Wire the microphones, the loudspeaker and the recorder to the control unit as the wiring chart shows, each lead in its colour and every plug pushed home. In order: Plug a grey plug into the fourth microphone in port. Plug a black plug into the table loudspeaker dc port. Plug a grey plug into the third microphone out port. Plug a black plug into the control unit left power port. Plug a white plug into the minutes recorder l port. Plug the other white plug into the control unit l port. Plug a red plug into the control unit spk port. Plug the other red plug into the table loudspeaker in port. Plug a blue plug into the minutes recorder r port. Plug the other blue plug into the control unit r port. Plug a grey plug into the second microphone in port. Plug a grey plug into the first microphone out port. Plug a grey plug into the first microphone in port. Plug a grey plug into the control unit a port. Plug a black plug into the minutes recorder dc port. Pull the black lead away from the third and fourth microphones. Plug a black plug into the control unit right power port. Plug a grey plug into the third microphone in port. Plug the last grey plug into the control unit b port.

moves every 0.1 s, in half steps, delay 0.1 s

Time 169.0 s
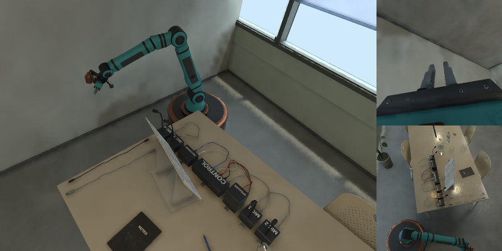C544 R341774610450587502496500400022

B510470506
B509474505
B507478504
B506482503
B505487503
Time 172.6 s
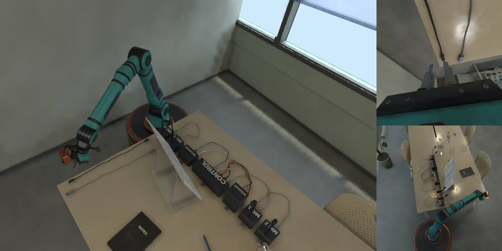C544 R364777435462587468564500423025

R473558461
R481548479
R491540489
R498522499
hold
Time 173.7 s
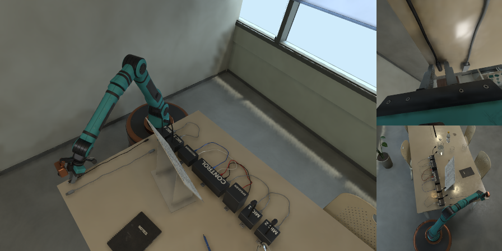C544 R359788429462587468564500423011

hold
hold
hold
R503458503
R506420505499500502500
R522382514
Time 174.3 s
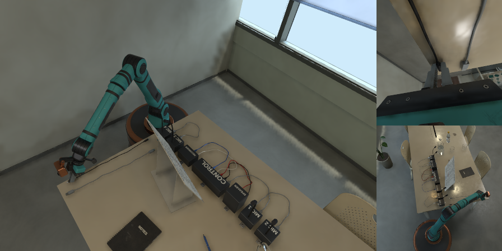C544 R360782430462587468564500423010

R538372524497498503500
R552366531496496505500
R561368536496496505500
R565370538496496505500
R566370537496494505500
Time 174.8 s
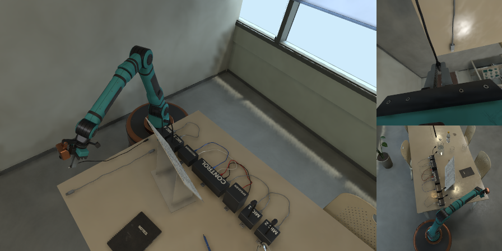C544 R371753436460584465566500425010

R565370538496494505500
R567372539496494504500
R567372540495494506500
R569374540493494504500
R572374544493492504500
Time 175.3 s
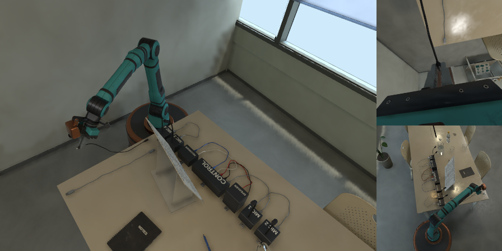C544 R386724445458581459570500428010

R574376544494492506500
R575376544494490506500
R573378543494492506500
R572380544496492504500
R573382544496492504500
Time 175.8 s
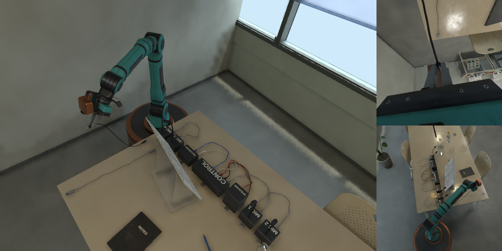C544 R403696454457577453574500433010

R569392540496492504500
R559402536495492504500
R546422529495494504500
R535442523496494501500
R520466512
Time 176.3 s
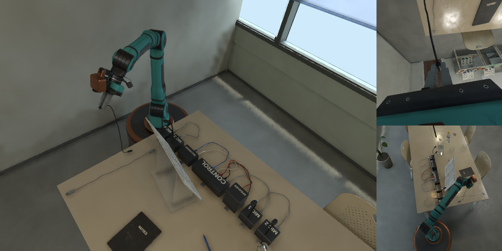C544 R416675462458574448578500438010

hold
R501496502
hold
hold
hold
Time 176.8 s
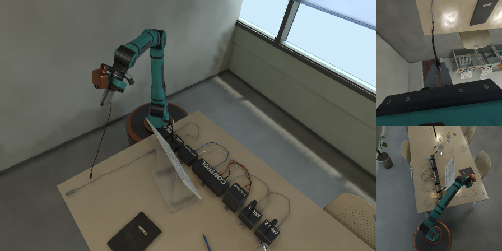C544 R417674462459574447578499438010

hold
R502494506
R505490509500498500500
R508486514498494501500
R512482519498492501500
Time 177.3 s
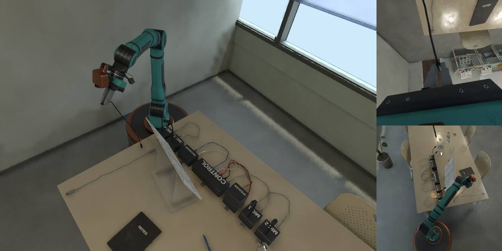C544 R417673463459574447579500439010

R515476526498490501500
R518470534498486501500
R522462541498482501500
R527456550498478501500
R533448559498474501500
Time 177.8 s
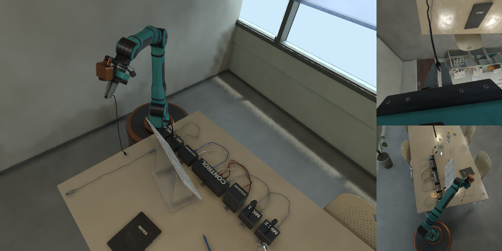C544 R422666471465573441586500449010

R541444569498470501500
R549438578496466500500
R558436585496462500500
R568438591496460500500
R574442595498456501500
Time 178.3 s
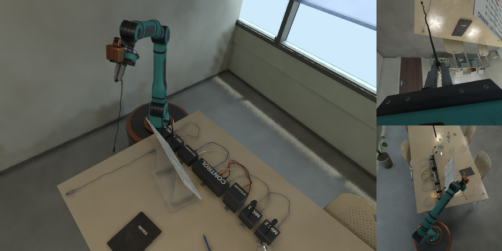C544 R435652491484571431597500477010

R582448598498454501500
R589452601498452500500
R597458601498452498500
R604462604498452498500
R613472600500452498500
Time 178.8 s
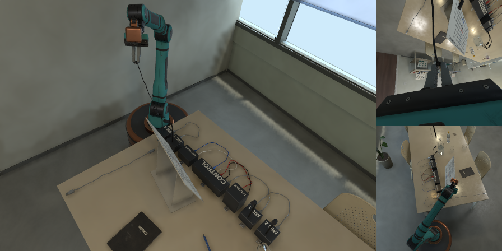C544 R454642511507570429599501511010

R618480595500450498500
R622488586500452498500
R627494575501454498500
R629502560501458498500
R628506546501462498500
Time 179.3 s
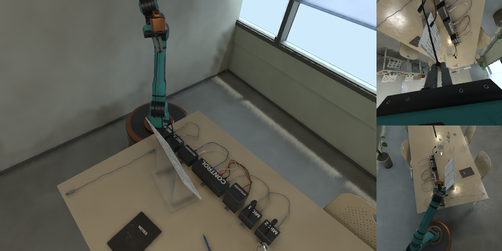C544 R485640531534569436588501548010

R626508530499466497500
R624510517499468497500
R626512501499472497500
R630516488501474496500
R634518473500478497500
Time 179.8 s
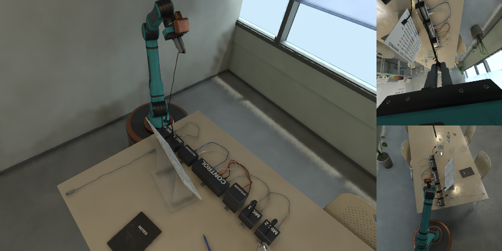C544 R511642533547569444576501565010

R636520458500480497500
R636522446500482497500
R634522435499486496500
R633524427499488496500
R630524423499490496500
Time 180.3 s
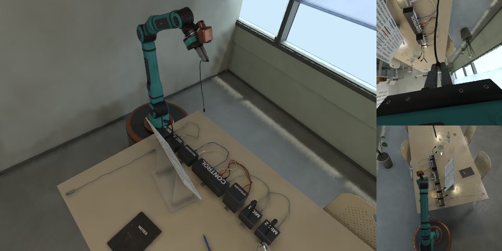C544 R541647521555567450567501574010

R629524419499492496500
R628524418497492497500
R628524419497492497500
R628524420497492497500
R626522420498492497500
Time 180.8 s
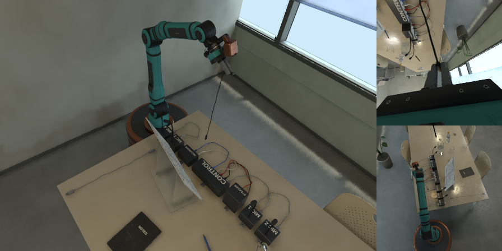C544 R571653502559566454562500579010

R624522421498492497500
R623522421498492497500
R624522423498492497500
R624522423498490497500
R621522422498490497500
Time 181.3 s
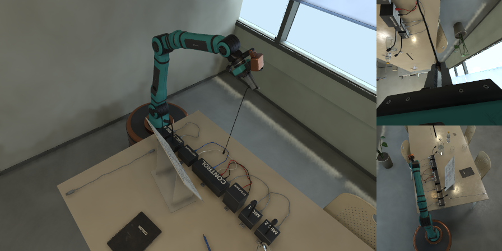C544 R600659483563565457556501583010

R620520423499492496500
R618520425499492496500
R611518429497492495500
R603516434497492495500
R589514442498494497500
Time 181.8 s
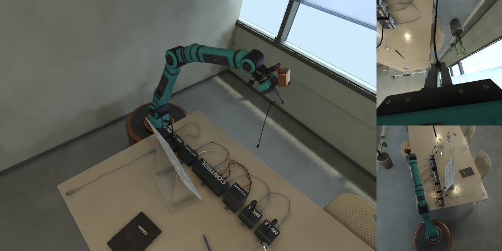C544 R627664466567563461551500586010

R581512448499494498500
R571512455499496498500
R561508461498496497500
R549506468498496496500
R538502474
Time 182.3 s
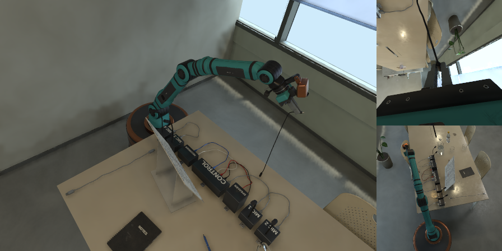C544 R644667455569562463547500588010

R529502482
R521500489
R509498495500498500500
hold
hold
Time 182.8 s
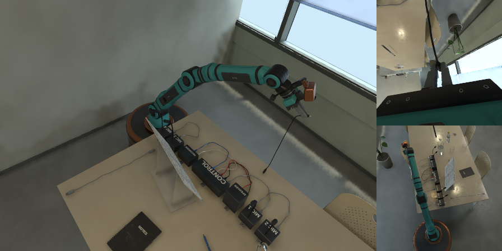C544 R649668452570562464546500589010

hold
hold
hold
hold
hold
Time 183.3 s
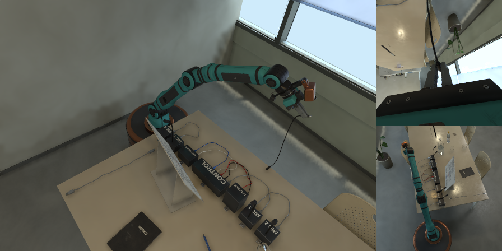C544 R649668452570562464546500589010

R495496503
hold
hold
hold
R497496504
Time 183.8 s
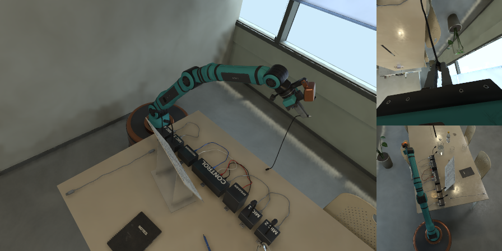C544 R648668452570562464546500589010

R488506508
R465528520501500502500
R436554533
R413578545502500504500
R403592552503502505500
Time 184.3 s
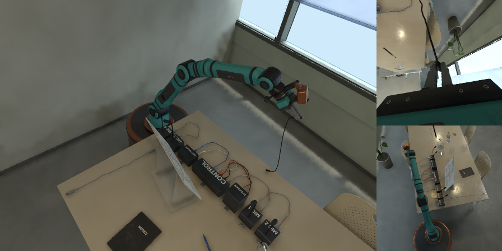C544 R637679458569563464546500589010

R401598556504504507500
R395594559504508507500
R391584562504512507500
R388576566503518505500
R387572569503522505500
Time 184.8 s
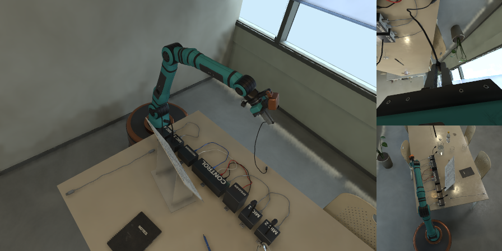C544 R616699470564566461552500585010

R386570570503524505500
R385570569504524507500
R386574568505526506500
R387580566506532508500
R389584563508540509500
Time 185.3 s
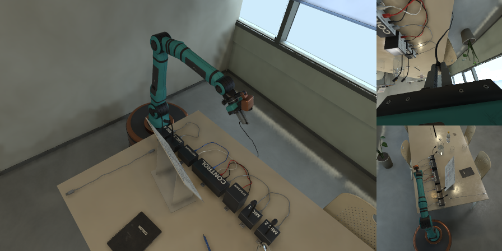C544 R590716485553569451569499573010

R391590559511548512500
R395598555515554511500
R396602550518560512500
R400602547519564510500
R405598542518566509500
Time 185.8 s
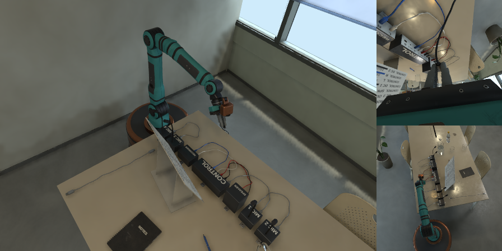C544 R566739498524578443593499537010

R415592535517566507500
R426580525513568504500
R439570513512568502500
R450560504508568501500
R456554498506568500500
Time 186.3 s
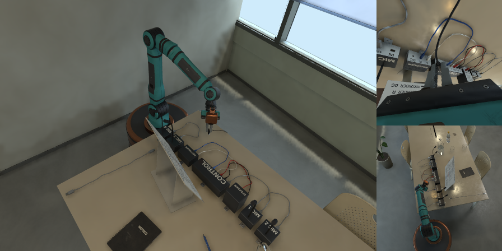C544 R548760503490585448598499480010

R459552496504570499500
R460550496504570501500
R461550498504568500500
R459552494504564500500
R454558485502554499500
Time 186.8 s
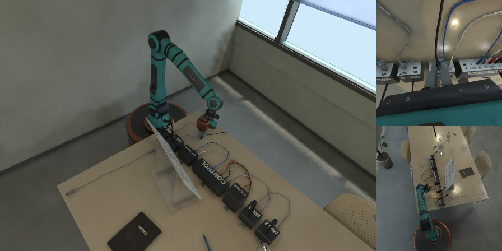C544 R540771502468586461577500437010

R451560475502540499500
R455552471
R468538476500508500500
R482518487
hold
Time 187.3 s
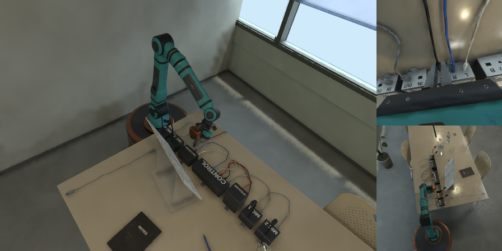C544 R531782497462587468565500424010

hold
hold
hold
R497498500
hold
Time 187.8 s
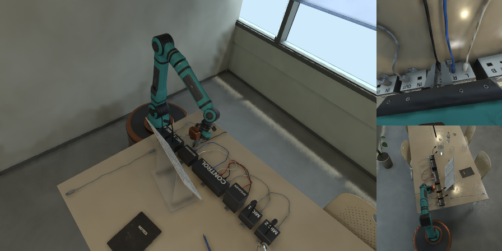C544 R531782496462587467565500424010

R498498499
hold
hold
hold
hold
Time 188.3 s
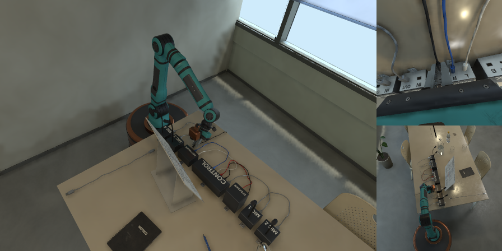C544 R531782496462587467565500424010

hold
R487498494
R476498485
R472498481
R479496485
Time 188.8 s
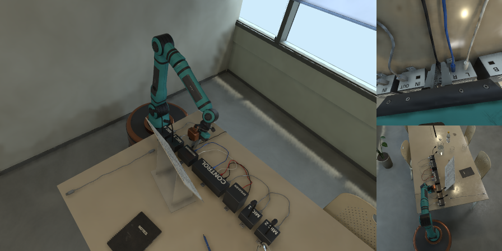C544 R528783494462587468565500424010

R483496489
R485496490
R484498489
R482498487
R484498489
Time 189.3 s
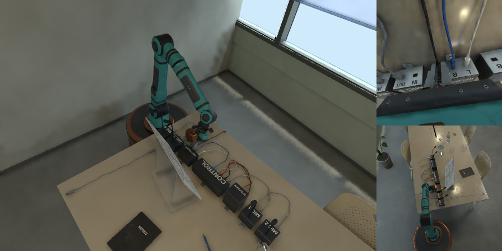C544 R526782492463587468565500424010

hold
R494498498
R499498502
hold
hold
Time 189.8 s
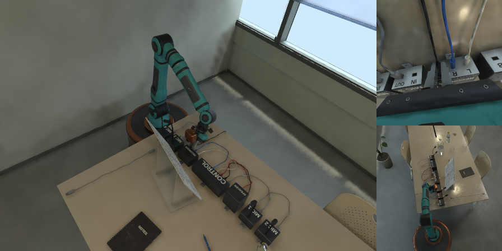C544 R526782492463587468565500424010

hold
hold
hold
hold
hold
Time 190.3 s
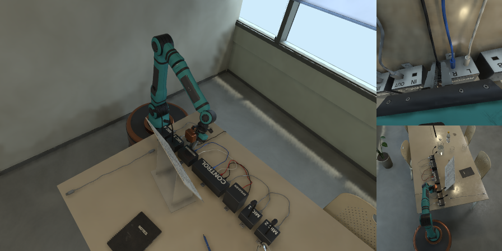C544 R526782492462587468565500424010

R499498502500500500500
hold
hold
hold
R499498502500500500512
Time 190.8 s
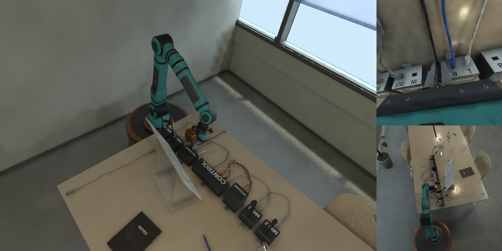C544 R526782492462587468565500424010

hold
hold
hold
R499492502
R505466507
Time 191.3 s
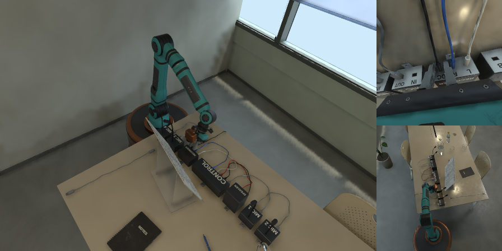C544 R526782492462587468565500424022

R514436515
R544426538503500497500
R577436561505500494500
R604460578508500491500
R612474585508500491500
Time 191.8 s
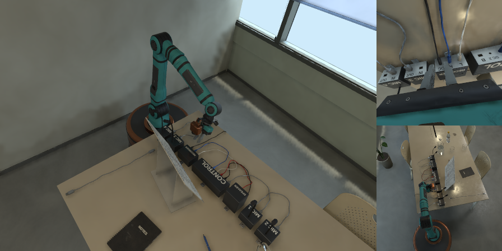C544 R538770501465589470565500424022

R613488589509500489500
R615496590509500489500
R616508589509500489500
R613516586509500489500
R601524579509500489500
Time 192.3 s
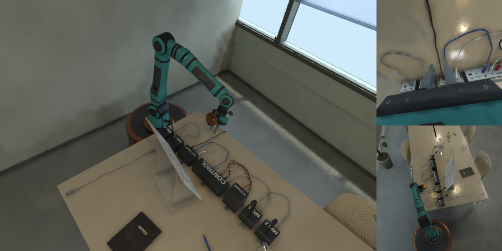C544 R565769521471593475565500424022

R588528570508500491500
R569526554507500492500
R553522540505500494500
R530514526
hold
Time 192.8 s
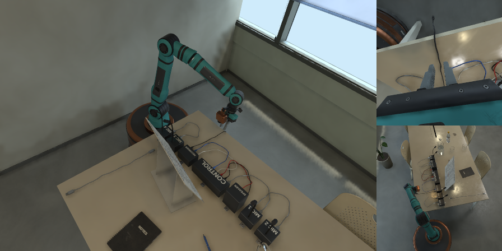C544 R580775532476595479565500424022

hold
hold
R506518508501504498500
R512540513501506498500
R512554513500506500500
R508552509
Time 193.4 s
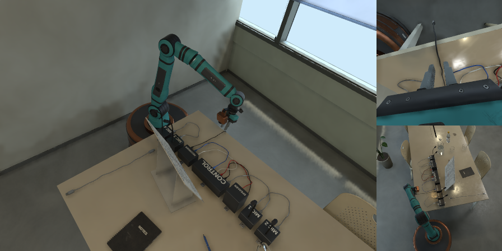C544 R583781534476595481563500422022

R502544504
R499534502
R497518500
hold
hold
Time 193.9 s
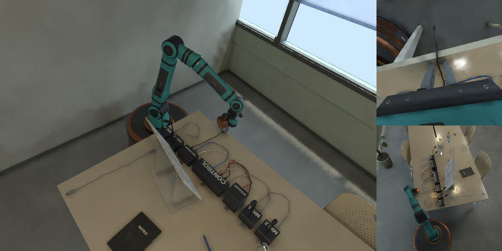C544 R583789535476595480562500422022

hold
R499498502500500500478
hold
hold
hold
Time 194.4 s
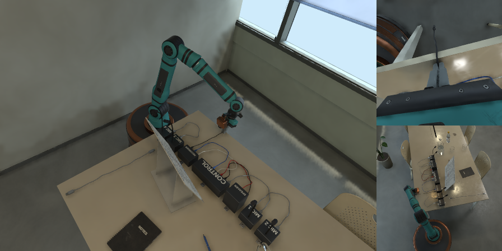C544 R583789535476595481562500422002

hold
hold
R497464500
R493432497
R474414484
R454422471499500502500
